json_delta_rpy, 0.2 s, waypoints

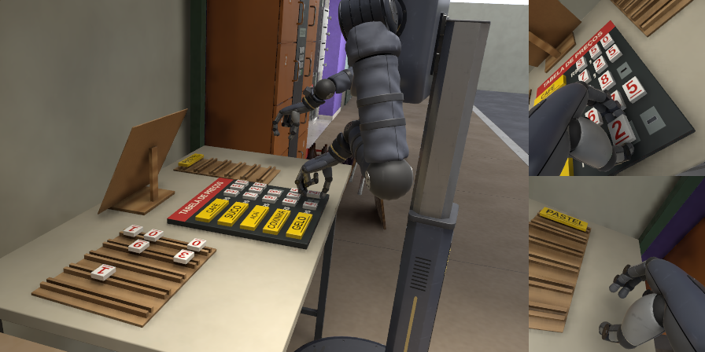R 459 -298 979, 11 21 -97, 99 -9 10, 43, tips 15 18 125, 24 75 126, 6 76 125, -10 40 66, -22 39 59. L 218 11 896, 0 0 -100, -99 -16 0, 34, tips 16 -22 124, 24 -71 125, 6 -71 125, -10 -43 56, -22 -42 51. Base. Camera -164 1169 1344, 41 -86 -32, -89 -44 6

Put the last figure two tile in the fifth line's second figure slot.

{"right": {"position": {"x": 0.2, "y": 0.2, "z": 0.5}, "rotation": {"roll": 0.0, "pitch": 0.2, "yaw": 0.0}, "thumb": {"thumb_x": 0.3, "thumb_y": -1.0, "thumb_z": 0.4}, "index": {"index_x": 0.0, "index_y": -0.8, "index_z": 0.0}, "middle": {"middle_x": 0.0, "middle_y": 0.2, "middle_z": -0.1}, "ring": {"ring_x": 0.0, "ring_y": 0.0, "ring_z": 0.1}, "little": {"little_x": 0.1, "little_y": 0.0, "little_z": 0.0}}, "left": {"position": {"x": -0.1, "y": -0.2, "z": -6.4}, "rotation": {"roll": -0.1, "pitch": 0.1, "yaw": 0.6}, "grip": 0.20, "thumb": {"thumb_x": 1.3, "thumb_y": -11.1, "thumb_z": -2.1}, "index": {"index_x": -0.6, "index_y": 5.8, "index_z": -1.1}, "middle": {"middle_x": 0.0, "middle_y": 5.3, "middle_z": -1.2}, "ring": {"ring_x": -0.1, "ring_y": -0.2, "ring_z": -0.1}, "little": {"little_x": 0.3, "little_y": 0.0, "little_z": -0.1}}, "base": {"forward": -0.1, "left": 0.0, "turn_left": 0.0}}
